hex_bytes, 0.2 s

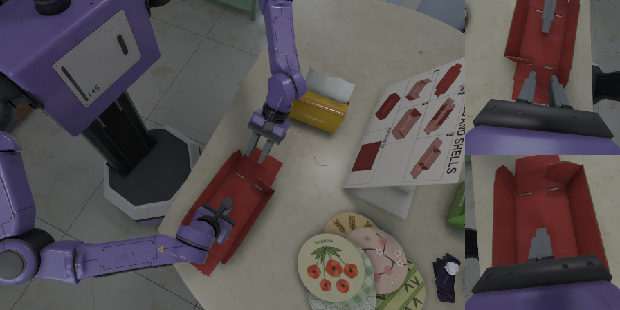R -11 794 194, 34 77 54, 85 0 -53, 0. L 72 729 335, -30 83 -48, -84 1 55, 29. Base. Camera 814, 1 91 42, 100 -1 0

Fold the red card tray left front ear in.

800800800800800800FF6731A567CE80F8047FBCD4800800800
